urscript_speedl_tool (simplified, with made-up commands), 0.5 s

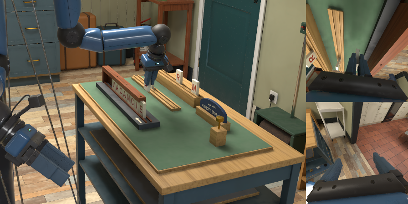R -164 497 818, 80 58 -11, 7 -28 -96, 94. L 11 601 1688, -15 93 33, -91 0 -42, 11. Base. Camera 720, 2 38 93, 100 -4 0

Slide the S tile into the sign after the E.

right: speedl(in_tool([0.000, 0.000, 0.000, 0.00, 0.00, 0.00]), a=5)
right: rq_move(0)
left: speedl(in_tool([0.205, 0.035, -0.088, 0.00, 0.01, -0.01]), a=5)
left: rq_move(255)
set_base([0.000, 0.000, 0.000])
